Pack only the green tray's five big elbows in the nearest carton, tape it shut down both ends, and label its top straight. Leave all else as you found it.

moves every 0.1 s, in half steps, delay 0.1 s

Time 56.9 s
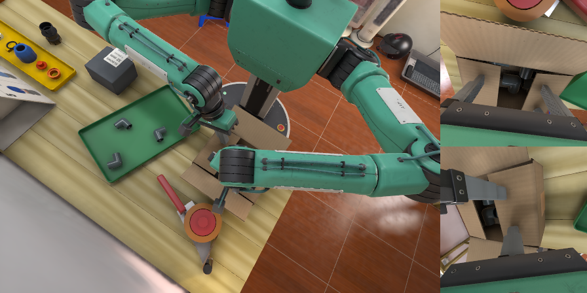C568 R523661319536590476424543550000e433615391 L527664296512597522417498555110e613598283

R566444557483500497500e505460510 L502500501500500500500
R573456564480498497500e510456506
R577470566482498496500e514460500 L502502501
R575484565483500497500
R560508551488500497500
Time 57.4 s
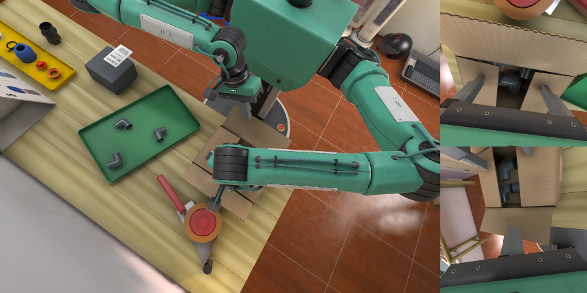C568 R540648333539584463426552542000e435604393 L527664297514597521417500556110e611598283

R540530534490498496500
R514546511494498499500
R496548491
R483528475
R474502465
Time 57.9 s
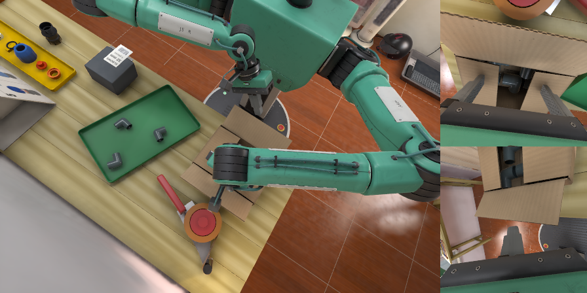C568 R548656339540581456426556537000e438605389 L527664297514597522417500556110e611598283

R472480462
R472472457e489500514
R470476453500502500500e493500512
R468482452e493508507
R468494452e492518502
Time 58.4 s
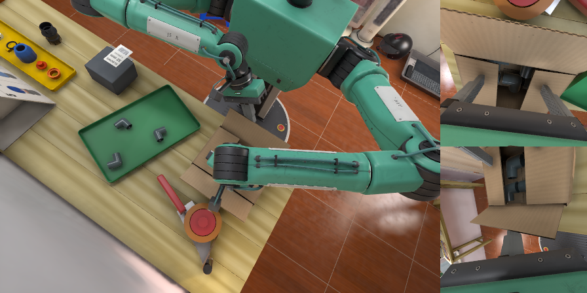C568 R541652330540581456426557537000e435606392 L527664297514597521417500556110e611598283

R470502453e491522499
R471514456e491522499
R475526461
R480536468
R483544475
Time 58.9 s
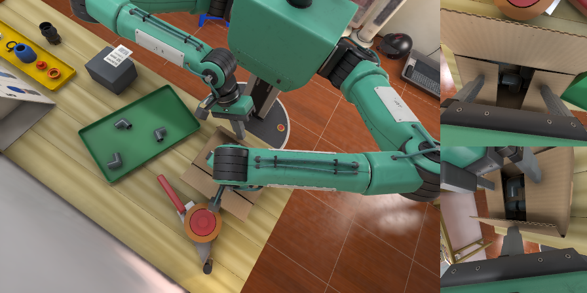C568 R533654318540581457427557537000e433611391 L527664297514597521417500556110e611598283

R489548484
R495544492
R498526499500500500500
hold
hold
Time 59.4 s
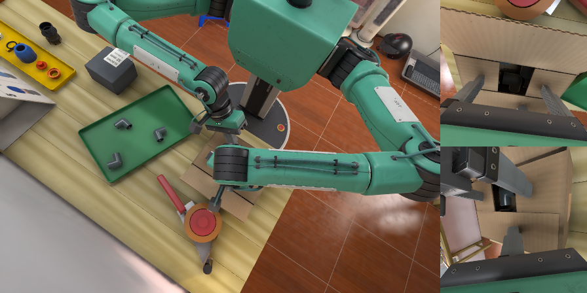C568 R531664313541580456427557537000e432618390 L527664297514597521417500556110e611598283

hold
hold
L500478500500500500496
L498456496501498503460
L486442477507496516460
L475442456512494526460e526508495
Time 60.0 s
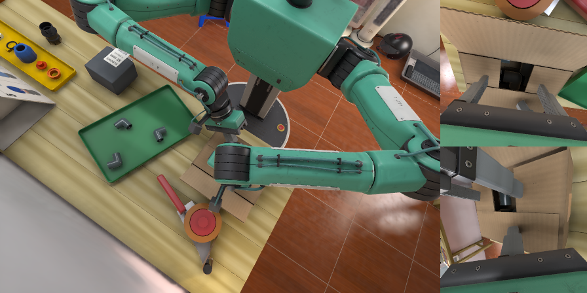C568 R531664313541580456427557537000e432618390 L527660296514597522417499555084e612597283

L469450436515492533460e522518490
L463460427515492533460e515528488
L461472422515492533474e507536485
L460482424515492533500e500540486
L466502434513492532500e500542486
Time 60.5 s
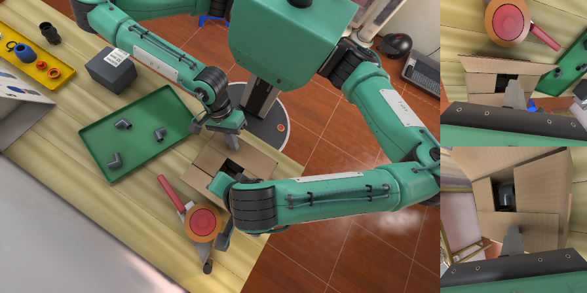C568 R531664313541580456427557537000e432618390 L518648279485593534418469548000e617602281

L474524451510492525500e504546486
L491540480505496515500e512540489
L505546508e517530492
L518534528e525514497
L523510538500500500500
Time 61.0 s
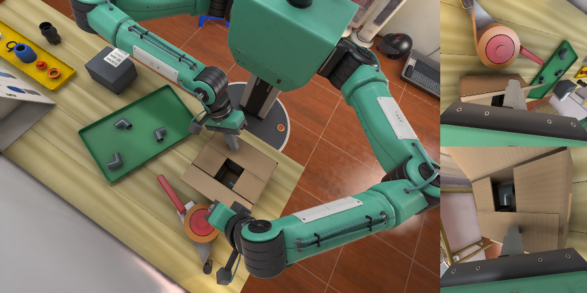C568 R531664313541580457427557537000e432618390 L514655269467585540423451541000e620612278

L528488543
L529480548
L529476548
L531480549e534486507
L531488549e534488507
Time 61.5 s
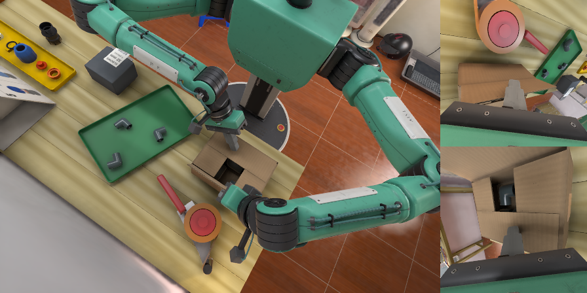C568 R531664314541580456427557537000e432618390 L521652279466585540423451541000e629611278

L532498551
L530514547
L528526543
L523538535
L520544529
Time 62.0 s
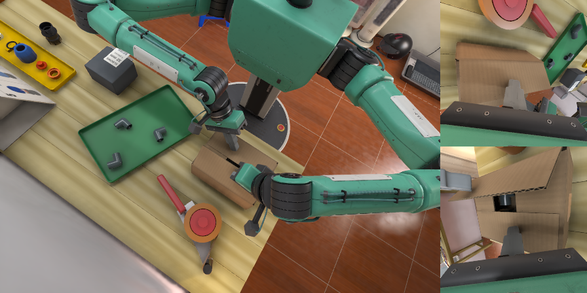C568 R531664314541580457427557537000e432618390 L528654292466585539423451541000e639610280

L513546520e508514498
L507542511e504512498
L503528507e499510497
hold
hold
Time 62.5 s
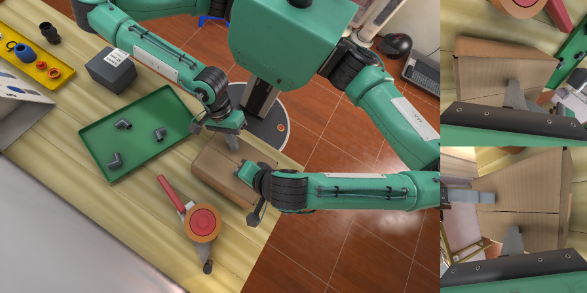C568 R531664314541580457427557537000e432618390 L531663296466585540423450541000e642614280

hold
R500486500 L501484503
R500462500e506472501 L501458503
R499428502 L499430502
R493410507498500503526 L496420502500502500510
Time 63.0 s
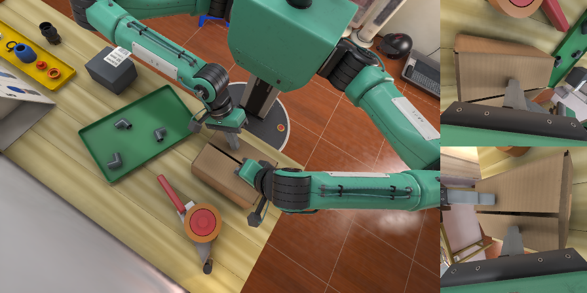C568 R530659313540581457427557537000e433616391 L531658296467585540423451541000e642612280

R461426521496496510500 L490440501494516501509e473474502
R428456533494492517537 L484474495490528501504
R404474541491490523500 L478496494488534500500
R400482544491490525527e462498585 L476506492487536499505
R400484544491490525500e468498586 L478508494487536499500
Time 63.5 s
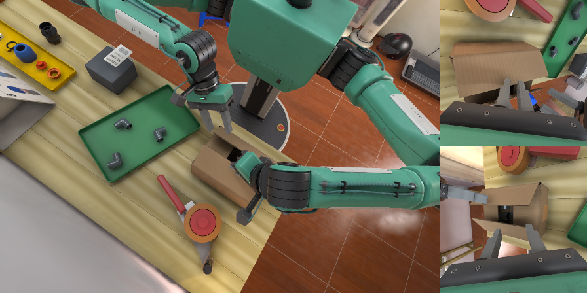C568 R514644320532583454418548530058e428609403 L528649294474588540434454559018e635607280

R400484544491490525529e472502586 L481506493488536497505
R399486546494490525500 L481508493486534496500
R400484544494490525515 L479508492486534496509
R400484544491490525500 L480508490486534496500
R400484544491490525500 L480508490487534494504e446492504
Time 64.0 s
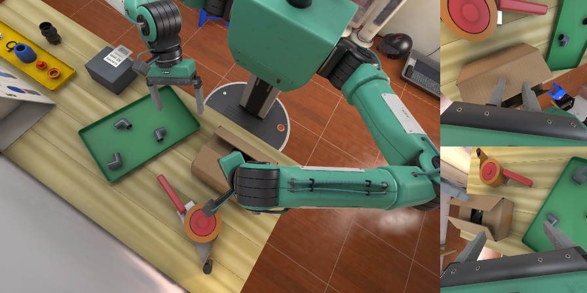C568 R487640331517585451406530519110e420611427 L522651292489593535456464582032e621607279

R400484544491490525500 L482508491487534494500
R401482542491490525500e496518582 L482506491485534493505
R403484539491490525500e501516578 L481508488485534493500
R409482537492492524500 L481506488486534492506
R429486531496494518500 L481506488486534492500
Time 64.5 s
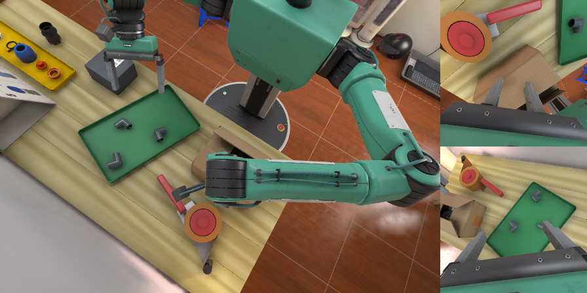C568 R460636343503583444401508508110e418616450 L516653289505597524483477596047e608605281

R451490522496496514500 L482508487485534491508
R477496511 L482508487486532489500
R495498504 L482506487486532489500e446490518
R503498499502500501500 L482504487484532488500
L482504487484532488504
